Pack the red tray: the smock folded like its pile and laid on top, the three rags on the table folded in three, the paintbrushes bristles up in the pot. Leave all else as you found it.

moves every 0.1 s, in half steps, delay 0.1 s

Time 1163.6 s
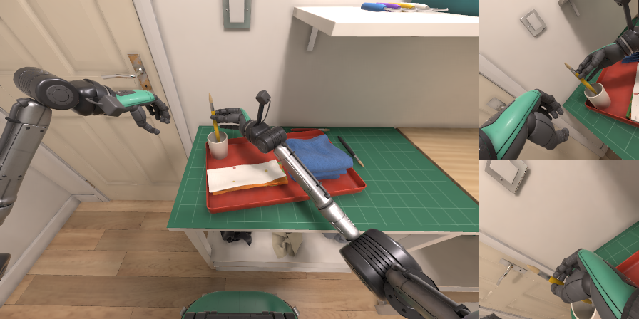C547 R480575367404511525527517595010t515534625i520558626m504559625r487562622l472555610e567592266 L442568346511597524460526412028t515474624i521432625m504432625r487432622l473430609e392575254 E500536

R502520496e506504494
Re506502498
hold
hold
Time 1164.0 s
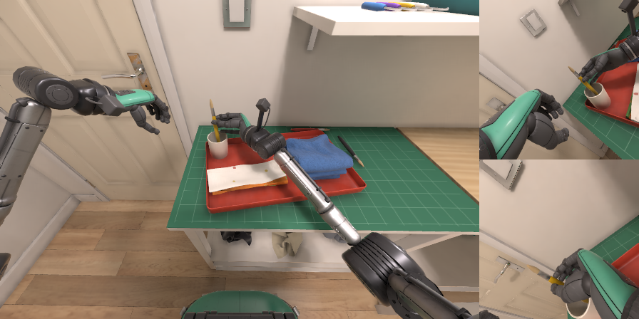C547 R480578366404511525527517595010t515534625i520558626m504559625r487562622l472555610e568592265 L442568346511597524460526412028t515474624i521432625m504432625r487432622l473430609e392574253 E500536

Rt501506498i500495498m500498499r500499500
Rt500502500i500498500m500499500r500499500
Rt500499500i500501500m500501500r500501500l500501500
Rt500499500i500502500m500502500r500502500l500502500
Rt500499500i500502500m500502500r500503500l500503500
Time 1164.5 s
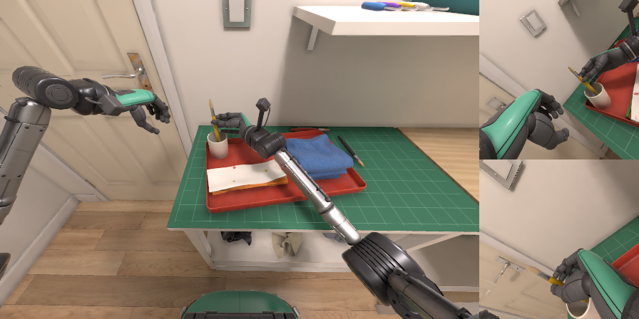C547 R480578366404511525527517595012t515533625i521559626m504560626r487562622l472555610e568592265 L442568346511597524460526412028t515474624i521432625m504432625r487432622l473430609e392574254 E500536

Rt500498500i500503500m500503500r500504500l500503500
Rt500495500i500506500m500505500r500506500l500506500
Rt500490500i500510500m500510500r500510500l500515500
Rt500490499i500511500m500510500r500510500l500512500
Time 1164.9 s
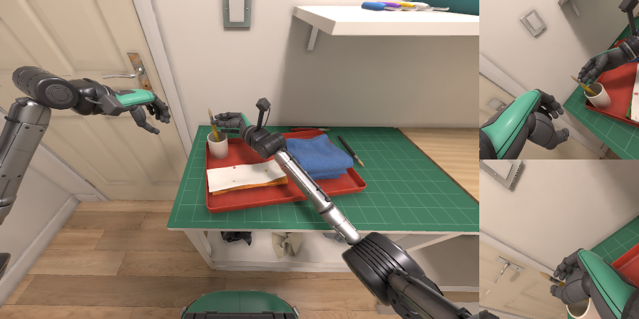C547 R480578366404511525527517595020t515529625i521564626m504565626r487568622l472561610e568592265 L442568346511597524460526412028t515474624i521432625m504432625r487432622l473430609e392574254 E500536

Rr500506500l501509500
Rr500501500l500506499
Rr500498500
hold
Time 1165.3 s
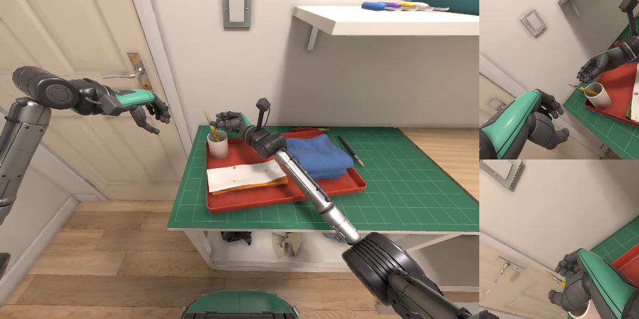C547 R480578366404511525527517595037t514521624i521573626m504573626r487575622l473573610e568592265 L442568346511597524460526412028t515474624i521432625m504432625r487432622l473430609e392574254 E500536

Rl500501500
hold
hold
R514496495
R528494491
